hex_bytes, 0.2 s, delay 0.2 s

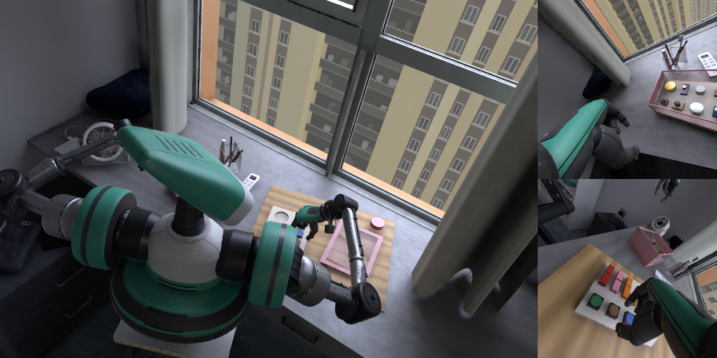R 264 1181 1035, -1 100 2, -93 -2 37, 19, tips 15 23 125, 15 70 126, 6 44 74, -10 40 66, -22 39 60. L -285 1016 1146, 1 100 0, -1 0 -100, 23, tips 15 -21 124, 15 -73 126, 7 -44 74, -10 -40 66, -22 -39 60. Base. Camera 2046, 8 67 74, 99 -13 0

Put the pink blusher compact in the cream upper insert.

6ED7317BF7FE7F79B6CE0800800800800800800800800800800800800800800800800800800800800800C12800800800800800800800800800800800800800800800800800800
